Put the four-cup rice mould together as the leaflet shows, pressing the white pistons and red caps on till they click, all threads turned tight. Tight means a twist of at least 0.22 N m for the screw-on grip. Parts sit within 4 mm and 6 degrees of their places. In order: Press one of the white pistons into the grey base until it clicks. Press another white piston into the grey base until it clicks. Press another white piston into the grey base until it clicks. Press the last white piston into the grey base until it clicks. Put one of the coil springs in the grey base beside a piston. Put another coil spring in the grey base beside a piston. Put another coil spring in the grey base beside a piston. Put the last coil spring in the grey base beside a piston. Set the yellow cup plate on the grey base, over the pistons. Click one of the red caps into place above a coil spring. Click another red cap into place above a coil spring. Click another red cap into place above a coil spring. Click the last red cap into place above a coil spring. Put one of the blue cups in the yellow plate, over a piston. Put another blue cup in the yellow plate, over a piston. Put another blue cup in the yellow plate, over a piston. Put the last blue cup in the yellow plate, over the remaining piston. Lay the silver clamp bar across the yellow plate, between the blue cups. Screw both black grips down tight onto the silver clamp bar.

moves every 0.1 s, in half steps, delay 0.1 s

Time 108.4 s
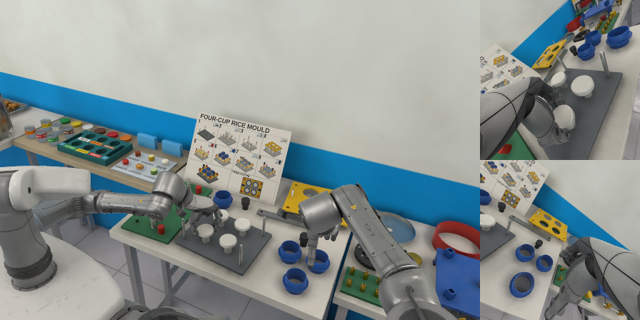C531 R555673425500600500552500586104t509490633i525612635m507613635r489613631e563615319 L476703475501600500412501452047t513483634i527420635m506419635r489453560e369679478

L497528501t508442474i496531490m499531488
L497528501t508442474
Lt508442474
Lt508442475
Lt508442475
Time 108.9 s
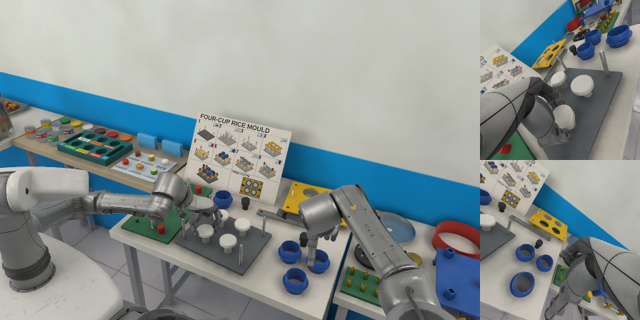C531 R555673425500600500552500586104t509490633i525612635m507613635r489613631e563615319 L476704475501600501412501452047t513483634i527421635m507419635r489453560e369679478

L496520500t508442475
L496508500t508442475
L496500500t508442475
L496494500t508442475i495530490
L496492500t508442474
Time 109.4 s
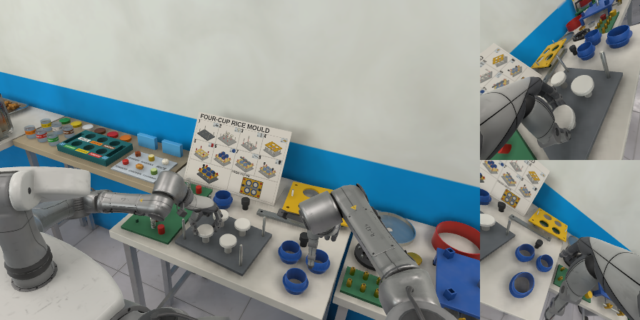C531 R555673426500600500552500586104t509490633i525612635m507613635r489613631e563615319 L476703475500600500412500452047t513484634i527421635m507419635r489453560e369679478

Lt508442474
L496492500t508441474
Lt508442475
Lt508442475
L496494500t503468492i498516496m499516495
L496496500t500499500i500500501m500501500
L496498500502498501500t500501500i500499500m500499500
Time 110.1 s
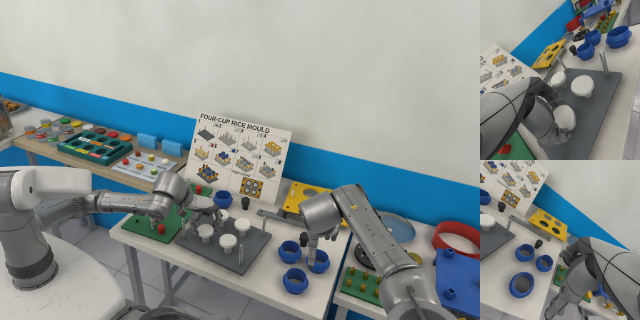C531 R555673425500600500552500586104t509490633i525612635m507613635r489613631e563615319 L476703475500600500412500452049t513484634i526420635m506419635r489453560e369679478

L496498500500496500500
L496488500t500500499i500500499
L496470500500500500500i499500500m500500499
L487446503t499504500i499496500m500496500
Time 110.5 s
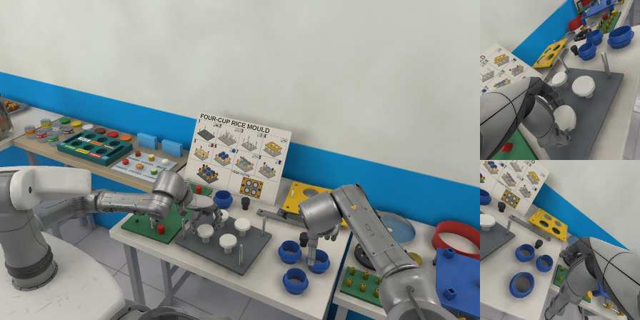C531 R555673426500600500552500586104t509490633i525612635m507613635r489613631e563615319 L476702475500600500413500451052t513486633i527418635m507417635r489453560e369678478

L474430507500502500500t499505500i499492500m500492500r500502505
L449432517500504500500t499506500i500490500m500490500r500503507
L420450527500506500500t499504500i500491500m500491500r500503507
L401474534500506500500i500495500m500495500r500501506
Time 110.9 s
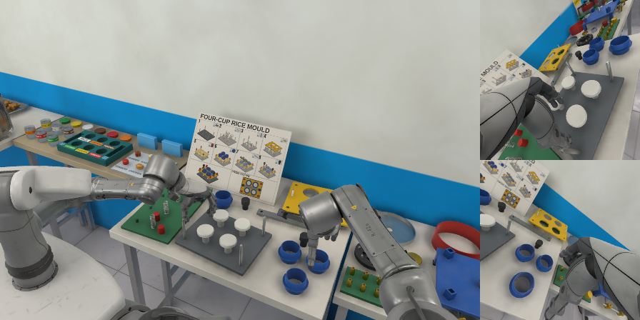C531 R555673425500600500552500586104t509490633i525612635m507613635r489613631e563615319 L466688479500600500412500453068t512491633i526408635m507407635r489456567e360669482

L393498536500506500500t500500501i500499500m500499500r500500504
L395516537m500502500r500500503
L397528536499504502500
L401536534499506502500t501496500i500503500m500503500
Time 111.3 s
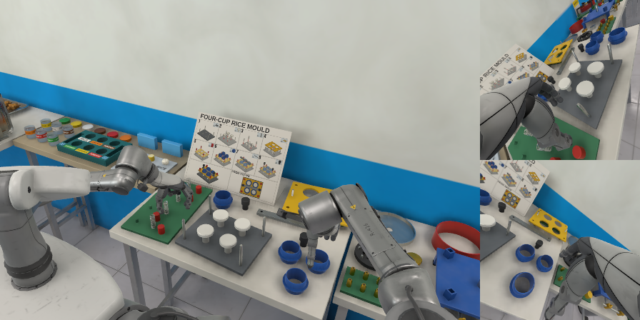C531 R555673426500600500552500586104t509490633i525612635m507613635r489613631e563615319 L446689486501600501410501456069t512492634i526407635m507406635r489457571e342667479

L407544530500506500500t501492500i500506500m500506500
L425546525500504500500t502490500i500509500m500508500
L452540516t502490500i500511500m500510500
L476528508499502502500t502490500i500511500m500511500
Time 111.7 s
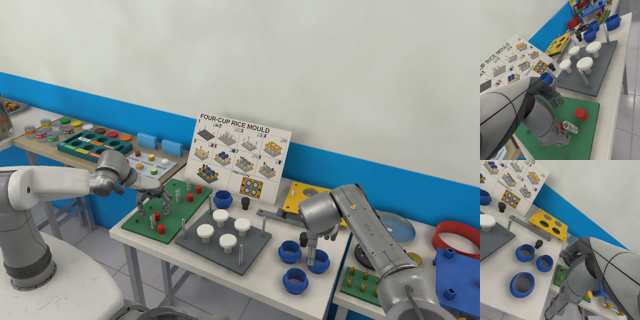C531 R555673425500600500552500586104t509490633i525612635m507613635r489613631e563615319 L428700492501600500409501459051t513482634i526416636m507415635r489457571e318665468

L490512502t501495500i500507500
Lt501488498i499507499m500506499r500500499
Lt500501500i500501500m500501500r500500501
Lt500499500i500502500m500503500
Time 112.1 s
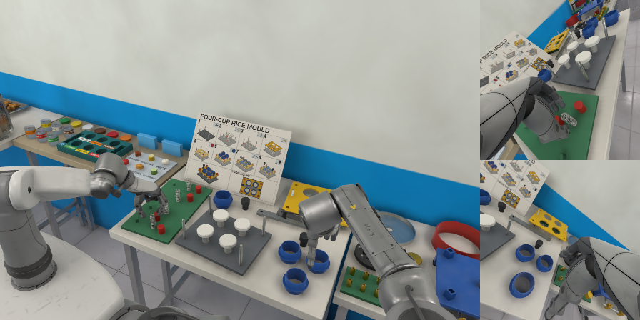C531 R555673426500600500552500586104t509490633i525612635m507613635r489613631e563615319 L427701493500600500408500460032t515472633i525425635m507423635r489457571e317665468

Lt500496500i500503500m500503500r500500501
Lt502475493i499513497m500512496r500500497
L503498499t500499500i500501500m500501500r500500499
Li501497501m500498501
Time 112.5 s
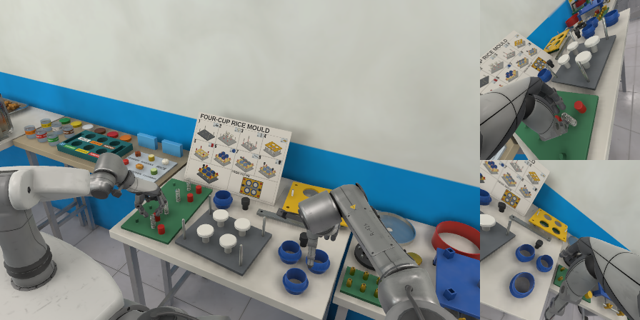C531 R555673426500600500552500586104t509490633i525612635m507613635r489613631e563615319 L427701493500600500408500460012t517460631i525433634m507431633r489457570e318665468

hold
Lt499506501r500500501
Li500499500
L499502497
L499516497
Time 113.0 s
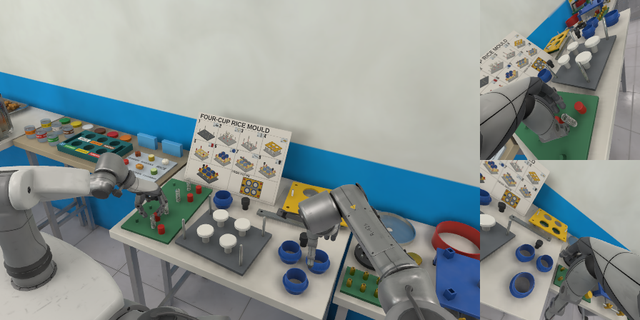C531 R555673426500600500552500586104t509490633i525612635m507613635r489613631e563615319 L427701493500600500408500460031t515473634i526426636m507426635r489457571e318666468

L499528497t500498500i500502500m500501500
L499530497t501495500i500505500m500504500
L499526497t501496500i500505500
L499520497t501496500i500506500m500505500
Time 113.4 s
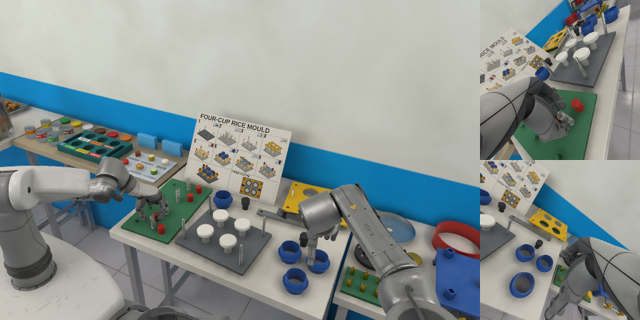C531 R555673426500600500552500586104t509490633i525612635m507613635r489613631e563615319 L427706493500600500408500460028t515471634i526428636m507427635r489457571e318669467

L498512499t500497500i500506500m500505500
L498506499t500497500i500506500m500505500
L498500499500498500500t500497500i500506500m500505500
Lt500497500i500506500m500505500
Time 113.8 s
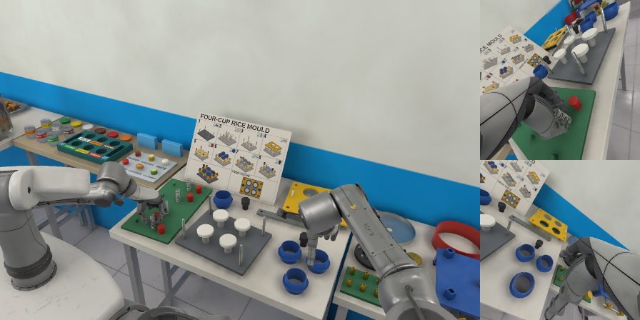C531 R555673426500600500552500586104t509490633i525612635m507613635r489613631e563615319 L427709493500600500408500460015t516466634i526436636m507434635r489457571e318671466

L499498497500496500500t501497500i500506499m500505500
Lt500501500i499501499m500505500
Lm500505500
L498498499503498499500t501491498i498505499m500502499r500500499
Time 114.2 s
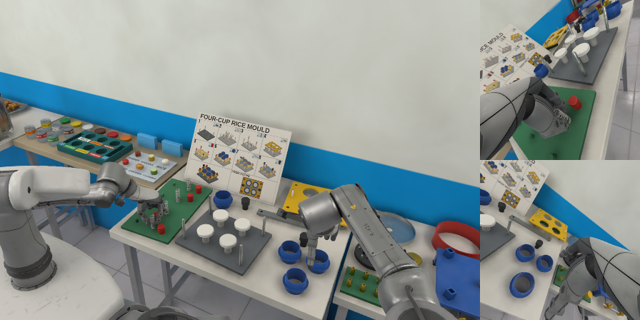C531 R555673426500600500552500586104t509490633i525612635m507613635r489613631e563615319 L427709492500600500409500458012t516467634i526439635m507440636r489457571e318671466

L498496499t502483495i499509498m500504497r500500497
L498482499500498500500t502481494i499510497m499505496
L501462498t501483495i498511496m499506497r500500497
L508442493t501485496i497512496r500500497
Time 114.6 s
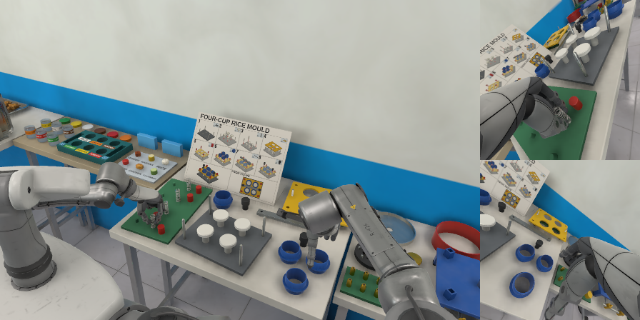C531 R555673426500600500552500586104t509490633i525612635m507613635r489613631e563615319 L427708493500600500410500457008t516464634i527439636m507441634r489457569e318671466

L518432486t501485495r500500497
L538428477500502500500t501484495m500504498r500500497
L560432465t501484495i496513495r500499497
L572442458t501484495r500499497
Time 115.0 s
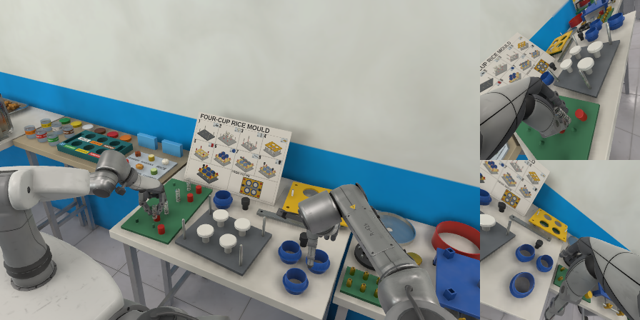C531 R555673426500600500552500586104t509490633i525612635m507613635r489613631e563615319 L434693489500600500410500457007t516463634i527439636m506442634r489457565e327665473

L579452452t501481493i496514494m500505497r500499497
L582460451500502500500t501479493i497516494m500506497
L583466449t501479492r500499498
L586472449t501479492i496515494
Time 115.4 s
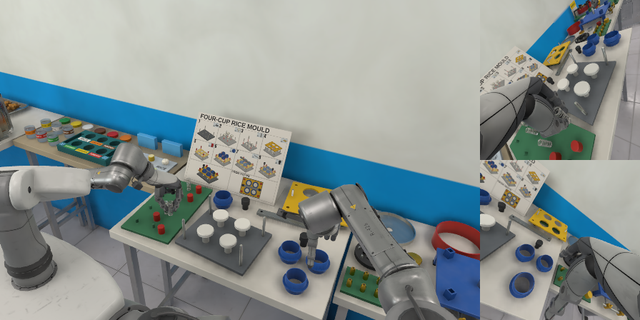C531 R555673426500600500552500586104t509490633i525612635m507613635r489613631e563615319 L449684481500600500409500458007t516463634i527439636m506442634r489455562e342664480

L586476449t501479492m500507497r500498499
L586480449499502497500t501479493
L586482449t501480493
L587486449t501480492i496516493
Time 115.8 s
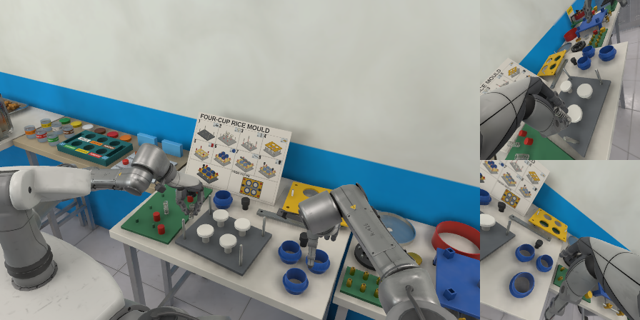C531 R555673426500600500552500586104t509490633i525612635m507613635r489613631e563615319 L467679470500600500409500458006t516463634i526439636m507441634r489454560e366664484

L586492449t501479492
L586496447t501479492
L586500449501502498500t501479493m499506497
L585508450t501479493
